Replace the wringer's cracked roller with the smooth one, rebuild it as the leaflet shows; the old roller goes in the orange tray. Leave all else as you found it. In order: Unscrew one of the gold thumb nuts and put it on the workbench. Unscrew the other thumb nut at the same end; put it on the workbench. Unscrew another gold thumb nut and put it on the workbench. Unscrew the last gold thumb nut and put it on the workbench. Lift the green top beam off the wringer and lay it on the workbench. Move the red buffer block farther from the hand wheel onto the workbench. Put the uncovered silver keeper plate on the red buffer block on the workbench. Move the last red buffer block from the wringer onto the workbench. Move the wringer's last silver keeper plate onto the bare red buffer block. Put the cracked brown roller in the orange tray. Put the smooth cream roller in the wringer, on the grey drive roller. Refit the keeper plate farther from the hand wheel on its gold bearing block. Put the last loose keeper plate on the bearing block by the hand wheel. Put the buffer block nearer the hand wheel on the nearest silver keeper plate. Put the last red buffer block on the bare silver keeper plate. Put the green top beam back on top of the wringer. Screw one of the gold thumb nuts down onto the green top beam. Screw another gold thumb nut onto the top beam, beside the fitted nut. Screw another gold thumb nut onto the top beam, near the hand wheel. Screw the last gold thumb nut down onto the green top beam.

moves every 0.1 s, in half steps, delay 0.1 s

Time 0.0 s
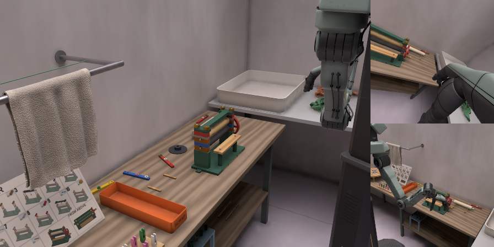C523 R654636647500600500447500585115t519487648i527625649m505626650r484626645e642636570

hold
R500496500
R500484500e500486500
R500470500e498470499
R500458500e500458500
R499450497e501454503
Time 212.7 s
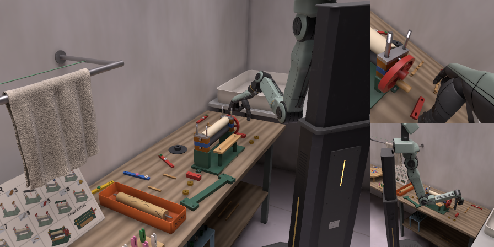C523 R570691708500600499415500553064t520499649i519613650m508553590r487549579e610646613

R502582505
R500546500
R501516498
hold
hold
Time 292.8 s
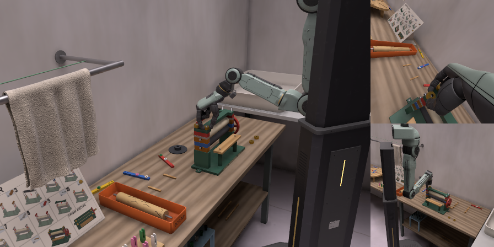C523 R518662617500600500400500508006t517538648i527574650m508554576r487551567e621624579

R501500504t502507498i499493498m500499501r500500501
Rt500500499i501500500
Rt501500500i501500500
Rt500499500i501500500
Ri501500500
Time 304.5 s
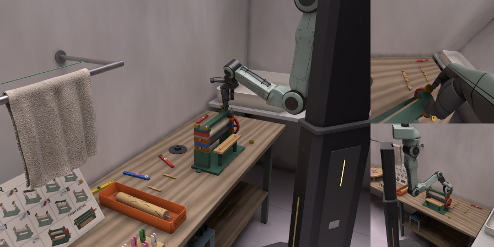C523 R547660676500600500501500600023t519529648i519590651m508553587r487549579e609624588

R478500461i501491499
R452502481i501491499
R446502509
R463502534
R494500542i499503500
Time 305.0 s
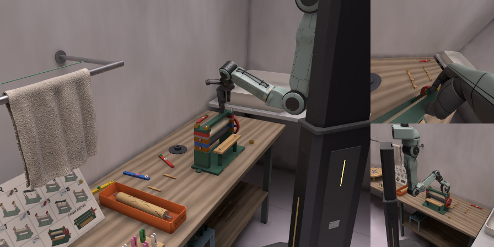C523 R539661671500600500501500600018t519529648i520579650m508553589r487549580e609624587

R527498537
R549498517i498508501m500500501
R563498494i497510501
R564500474i495512502
R554500461i492510501
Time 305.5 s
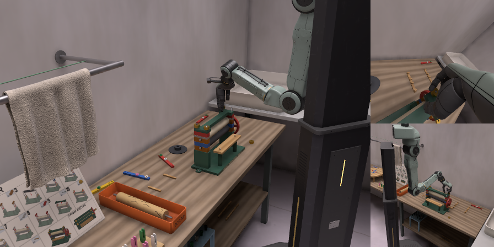C523 R540660675498600500497500600019t519529648i526582650m508553590r487549580e608624588

R533504465
R508504484i489498498
R494504506i489491498
R490504528i490488498
R505504535i494491498
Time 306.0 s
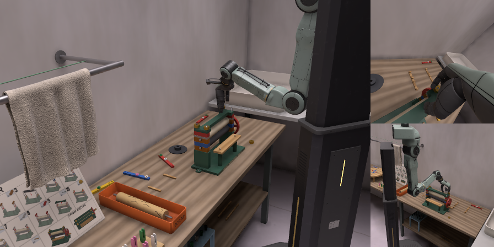C523 R538660673499600500498500600021t519529648i519585650m508553590r487549580e607624589

R531502532i496496499
R549500517
R568500494i494504500
R562502467i495498499
R522500448i496491498
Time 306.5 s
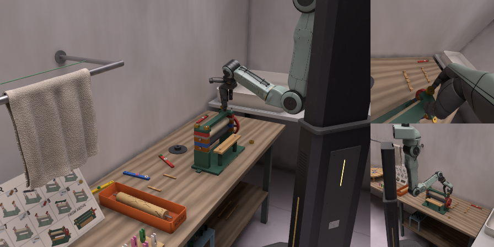C523 R548661676500600500500500600023t519529648i519589651m508553590r487549580e611624586

R477500456i496492498
R447504482i499498500
R447504511i499500500
R469500536i499502500
R500500542i499502500
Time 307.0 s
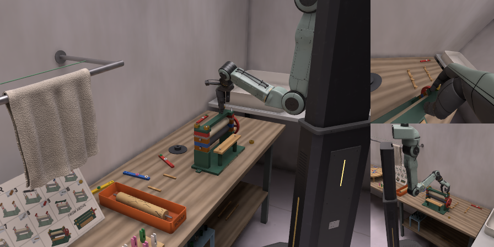C523 R538661673500600500501500600018t519529648i520580649m508553590r487549580e607624589

R529498538i499505501
R548500519
R563500494i497509501
R555502468i497500499
R521500452i499493499
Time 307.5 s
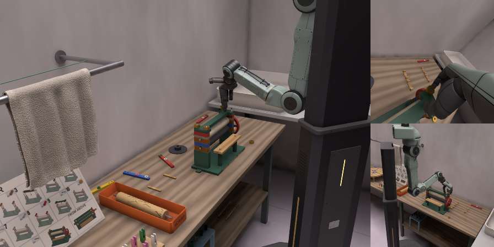C523 R546661676500600500500500600025t519529648i519593651m508553590r487549580e609624588

R480500459i500492499
R448502480i500494500
R442504508i500496500
R462504536
R497500546i499501500
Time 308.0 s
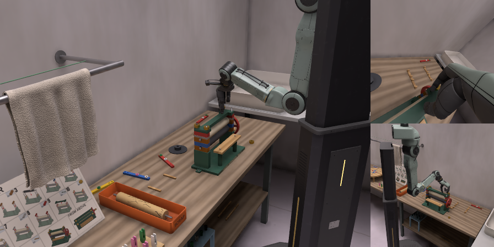C523 R538661673500600500501500600019t519529648i520581650m508553590r487549580e607624589

R529498538
R549498517i499504500
R564500492i497507501
R557502469
R521500452i499491499
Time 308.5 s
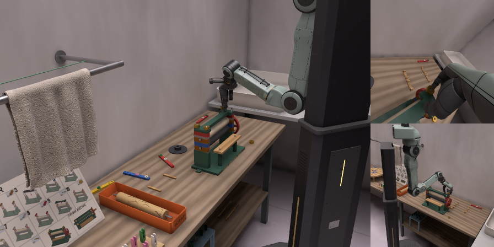C523 R547661675500600500501500600024t519529648i519591651m508553590r487549580e611624586

R478500459i500492499
R448502480i500496499
R446502509
R464502536i499502500
R496500543
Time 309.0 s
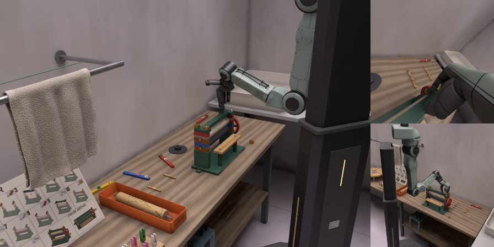C523 R539661671500600500501500600019t519529648i520581649m508553590r487549580e609624587

R529498538i499504501
R538498532i499505501
R533500533i497508501
R526502524i497504500
R511498512i499500500
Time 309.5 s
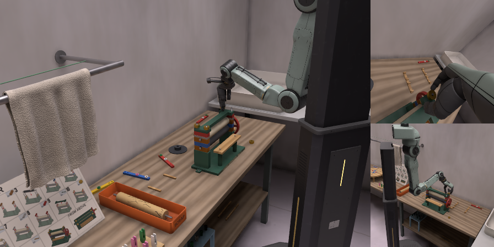C523 R543661681500600500501500600021t519529648i519586650m508553590r487549580e606624591

Ri500499500
R494500498i500498500
hold
hold
Ri500499500
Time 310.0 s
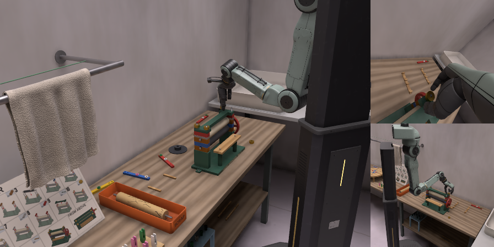C523 R543661681500600500501500600021t519529648i520585650m508553590r487549580e606624591

R503500499
hold
hold
hold
hold
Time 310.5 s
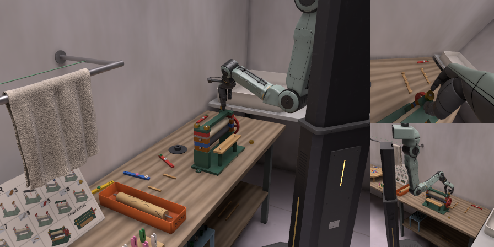C523 R543661681500600500501500600021t519529648i520584650m508553590r487549580e606624591

R501498490
R506498477
R521500471
R533500467
R521502458i501493499
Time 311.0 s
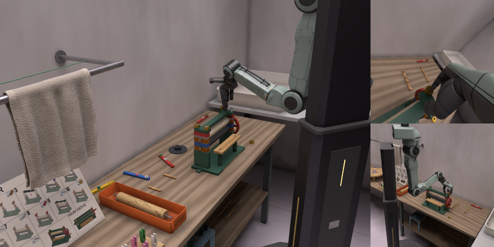C523 R547661676500600500501500600023t519529648i519590651m508553590r487549580e611624586

R495502454i501492499
R464500470i501494499
R447502494i500497499
R456502523i500501500
R479500542i499503500
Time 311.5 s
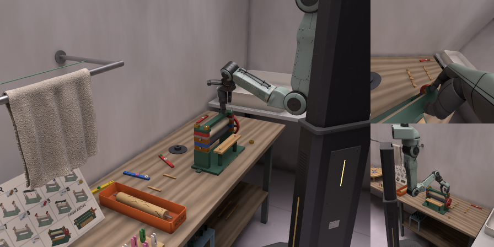C523 R540661670500600500501500600019t519529648i520580649m508553590r487549580e610624586

R513498543i499504501
R540498531i499507501
R559500508i497509502
R568500486i496514503
R562500468i493515502
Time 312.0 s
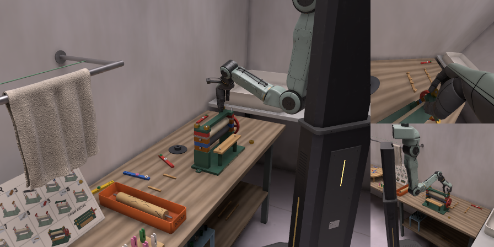C523 R540661675497600500497500600017t519529648i526578650m508553590r487549580e610624587

R547504463i491513501
R520504477i488506499
R499504496i488498498
R492502518i488494498
R496502535i491493498
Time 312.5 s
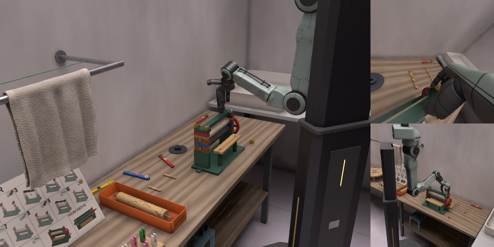C523 R539661671498600500497500600024t519529648i522591651m508553590r487549580e610624586

R519502536i493496499
R539500533i494500499
R540500531
R528500524i495497499
R507498515i496496499
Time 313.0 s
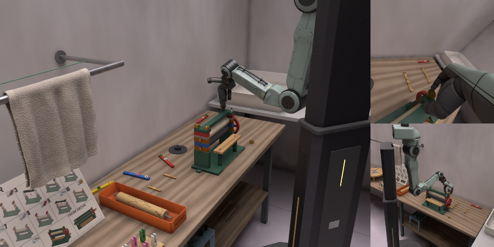C523 R544661681500600500501500600022t519529648i519586650m508553590r487549580e606624591

Ri499498500
Ri500498500
R500500500
R505500498
R504500489
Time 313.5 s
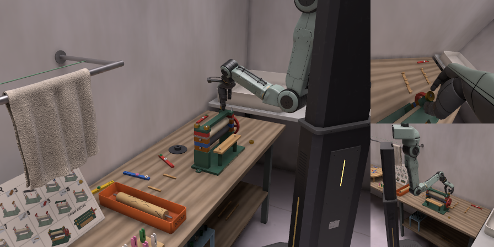C523 R543661681500600500501500600020t519529648i520584650m508553590r487549580e606624591

R503500478
R519500470
R533500467
R521502458i501493499
R495500454i501492498
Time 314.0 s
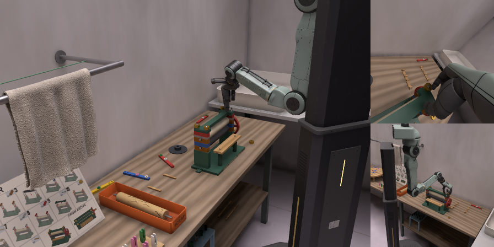C523 R548661674500600500501500600022t519529648i519587651m508553590r487549580e612624585

R464500470i501494499
R447502494
R456502523i500501500
R477500541i499502500
R513498543i499504501
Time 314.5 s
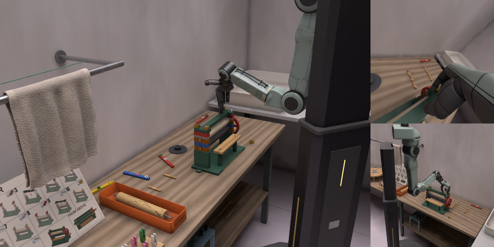C523 R538661674500600500501500600018t519529648i521579649m508553590r487549580e606624589

R541498533i499506501
R553500518i497508502
R560500510i495511502
R541500523
R511498542i499498499
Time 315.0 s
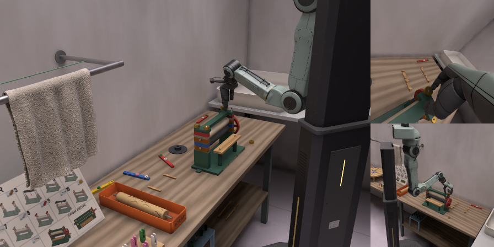C523 R547661679500600500500500600022t519529648i519588651m508553590r487549580e609624589

R467500533i500496499
R440504509
R455500476i500498500
R490498454t504505500
R532500462i500499500
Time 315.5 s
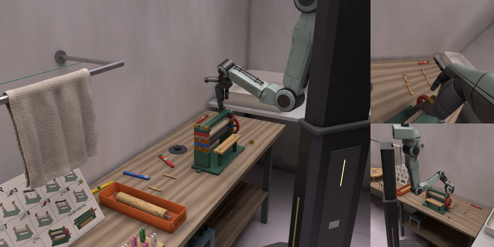C523 R539661681500600500501500600022t519528648i520585650m508553590r487549580e603623593

R553498489
R541502523
R512502544i500494499
R472500537
R448500510i500499500
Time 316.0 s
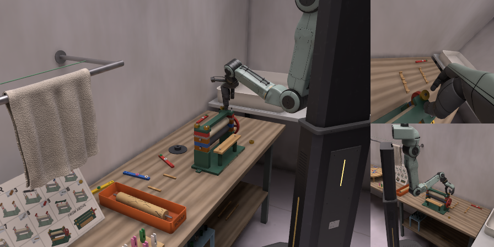C523 R545661684500600500501500600022t517527649i520583650m508553590r487549580e605623593

R457498477
R488498456t504505500
R528500463t501502500
R552500490
R545502524
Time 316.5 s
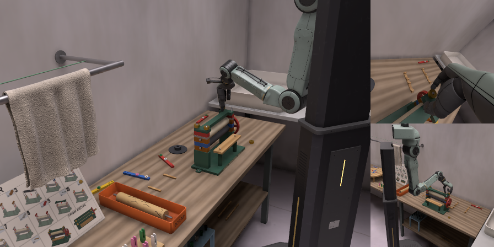C523 R545661679500600500501500600022t520529649i520588651m508553590r487549580e608624589

R515500543i500494499
R473500535i500499500
R446500509
R457498477t502501500
R488498456t504505500
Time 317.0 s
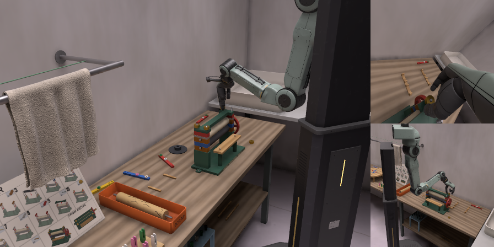C523 R539661682500600500501500600022t519527649i520584650m508553590r487549580e603623593

R530500464t501502500
R554500491
R545502524
R513500543i500494499
R471500534i500498500
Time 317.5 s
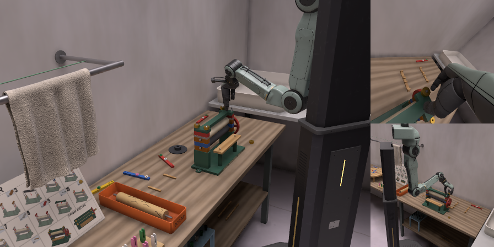C523 R547661683499600500501500600020t520529649i520584650m508553590r487549580e607624591

R445502511
R457500477t502501500i500501500
R488498456t504505499
R530500464
R554498491t500501500
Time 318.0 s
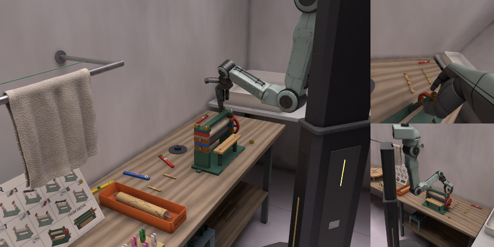C523 R540661679500600500501500600021t520529649i520585650m508553590r487549580e605623592

R545502524t499499500i499495499
R515502543i500493499
R473500535i500498500
R445500511
R457498477t503502500
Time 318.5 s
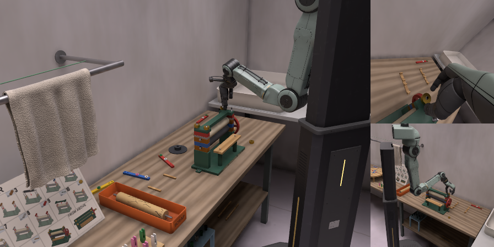C523 R543661684500600500501500600024t517525649i520583650m508553590r487549580e605623592

R488498456t504506500
R530500464t501502500
R554498491
R543502521
R513502543i500494499
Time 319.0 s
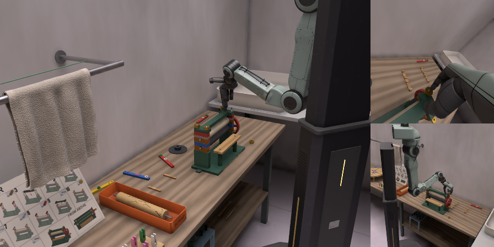C523 R547661680500600500501500600021t520529649i520584650m508553590r487549580e608624589

R470500536i500499499
R449500512
R472500488i500501500
R510502478t504505500
R519502481t502504500
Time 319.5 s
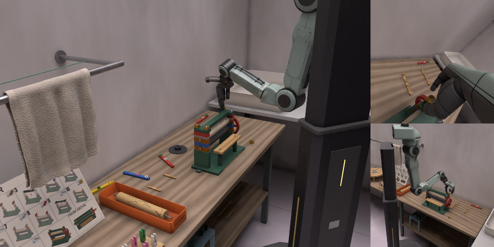C523 R541661683500600500501500600022t519527649i520583650m508553590r487549580e604623593

Rt500501500
hold
hold
hold
hold
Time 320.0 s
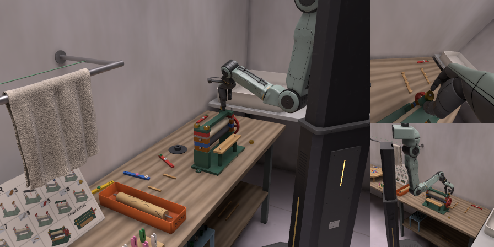C523 R543662681500600500501500600020t520529649i520584650m508553590r487549580e606624591

Rt500504500i500497500
Rt500507500i501494500
Rt500505500i501491500
Rt500505500i500496500
Rt500504500i500501500
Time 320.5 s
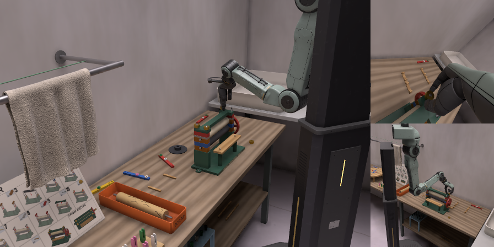C523 R543662681500600500501500600011t520535649i521578650m508553590r487549580e606624591

Rt500504499i500494499
Rt501515495i502482495m500500497r500500497
Rt502520493i504477492m500499496
R500500500500516500500t502520493i504477492m500500496r500500496
R500500500500546500500m500500496r500500497
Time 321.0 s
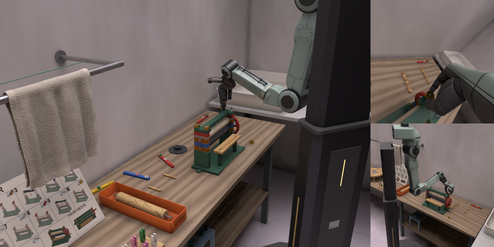C523 R543662681500600500506500600008t519537648i521576650m508552586r487549576e605623592

R500500500500566500500m500500496r500500497
R500500500498576499500m500500496r500500497
R500500500498582499500
R500500500499570497500t504521494m500500496r500501497
R501498498501536498500
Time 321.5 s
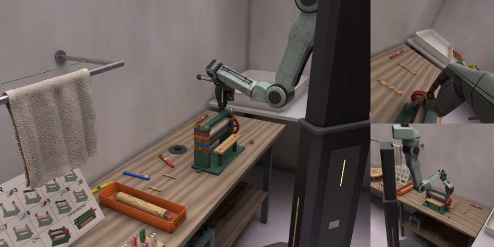C523 R543662681499600500563500578009t517537648i521576650m508553581r487549572e594621600

R503498499500510500500t507523492i503478492m500500497r500501497
Rt508526491i504475491m500501497r500501497
Rt507529489i504472489
Rt503516495i501484495m500500499r500501500
Rt499501500i500499500m500499502r500499502
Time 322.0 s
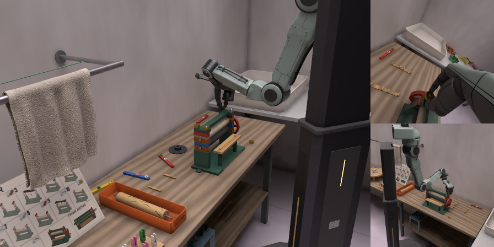C523 R543662681500600500570500571009t518537648i521576650m508554576r487551568e590619602

Rt499499500i501501500
hold
Rt499500500i500501500
Rt500499500
Rt500496500i499504500
Rt501493500i499506500m500500505r500499504
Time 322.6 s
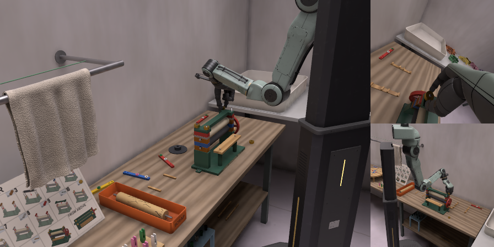C523 R543662681500600500570500571013t517534649i521578650m508553578r487550570e590619602

Rt502495500m500500507r500499507
Rt502498500i499502500m499500507r500499507
R500500500500484500500m499500506r500500505
R500500500500448500500r500500503
R500500500500424500500m500500503
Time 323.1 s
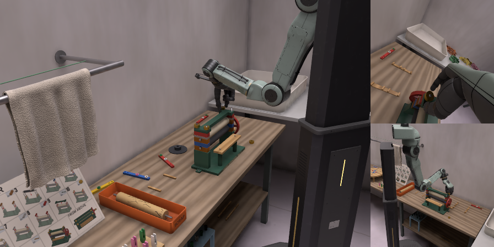C523 R543662681500600500567500575021t519528648i520584650m508552586r487548578e591620602

R503500499500420500500
R501498498502424501500
R493498495502438501500
R480498485499468502500
R484498478
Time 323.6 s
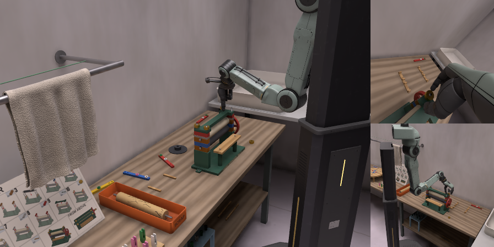C523 R542661680501600500502500600021t519528648i520584650m508552589r487548579e605623591

R522498484
R546500503500500500500
R536500530500500500500i500493499
R502498543
R464500530i500499500
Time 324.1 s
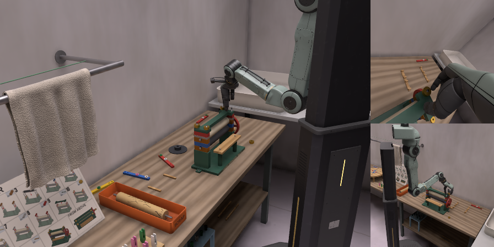C523 R547661681500600500500500600021t519528648i520584650m508552589r487548579e608624590

R447502501
R464500469
R500498456t503504500
R540498469t501501500
R553498499
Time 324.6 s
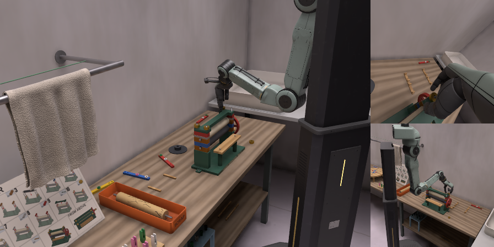C523 R541661678500600500501500600022t520528649i520587651m508552589r487548579e607624590

R536504531
R500502544i500496499
R462500529i500499500
R449500499
R467498467t502504500
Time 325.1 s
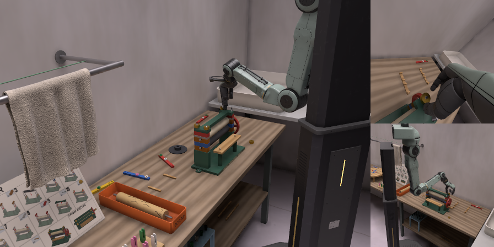C523 R544661684500600499501501600024t518525649i520584650m508552589r487548579e605623593

R500498456t502505500
R538500471t500501500
R551500501
R536502531
R501500545i500496499
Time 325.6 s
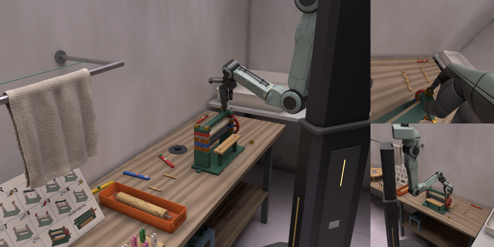C523 R547661680500600500501500600021t519529649i520585650m508552589r487548579e608624590

R462500529
R454502503i499500500
R484502484
R514500479t504506499
R516500484t501503500
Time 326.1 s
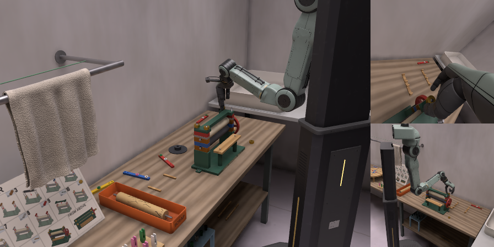C523 R541661683500600500501500600022t519527649i520584650m508552589r487548579e604623593

Rt500501500i500499500
Rt499499500
R497502501
hold
Rt500501500i500498500
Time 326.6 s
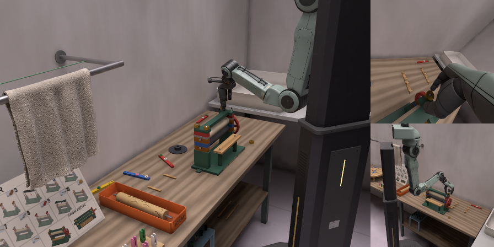C523 R543662681500600500501500600020t519528649i520584650m508552589r487548579e606624591

Rt500505500i500495500
Rt500508500i500494500
Ri501494500
Rt500504500i501494500
Rt500501499i500496499
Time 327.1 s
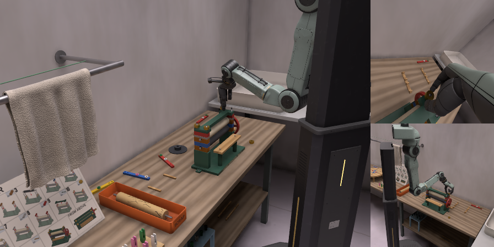C523 R543662681500600500501500600011t519535649i520579651m508552589r487548579e606624591

Rt502512497i502485496m500500498r500500498
Rt503523492i504475491m500500496r500500496
R500500500500502500500t503529490i505470488
R501500498500524500500m500500496r500500497
R501498498500554500500t504529490i505471489m500500496r500500497
R501500498500570500500m500500496r500500497
